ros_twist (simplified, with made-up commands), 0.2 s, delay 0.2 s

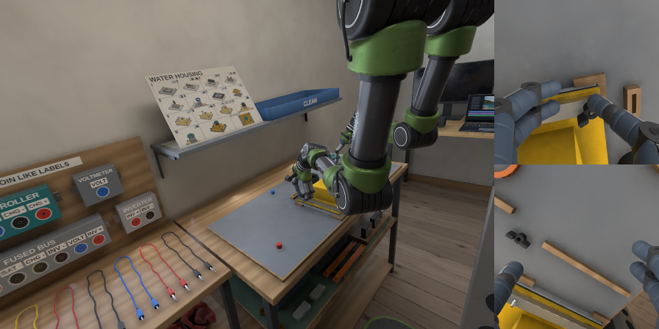R 483 -462 104, 0 1 -100, -77 -64 0, 110, tips 0 -64 145, 12 63 147, -12 63 147. L 497 -68 70, 9 -2 -100, 96 -26 9, 27, tips 0 20 144, 12 -24 147, -12 -24 147. Base. Camera -73 654 586, 74 -58 -35, -65 -74 -16

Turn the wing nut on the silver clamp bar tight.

right_twist: {linear: {x: 0.000, y: 0.000, z: 0.000}, angular: {x: 0.00, y: 0.00, z: 0.00}}
right_gripper: {position: 0.110}
right_thumb: {thumb_x: 0.000, thumb_y: 0.000, thumb_z: 0.000}
right_index: {index_x: 0.000, index_y: 0.000, index_z: 0.000}
right_middle: {middle_x: 0.000, middle_y: 0.000, middle_z: 0.000}
left_twist: {linear: {x: -0.033, y: -0.050, z: 0.000}, angular: {x: 0.00, y: 0.00, z: 0.00}}
left_gripper: {position: 0.034}
left_thumb: {thumb_x: 0.000, thumb_y: 0.010, thumb_z: 0.000}
left_index: {index_x: 0.000, index_y: 0.000, index_z: 0.000}
left_middle: {middle_x: 0.000, middle_y: 0.000, middle_z: 0.000}
cmd_vel: {linear: {x: 0.000, y: 0.000}, angular: {z: 0.00}}
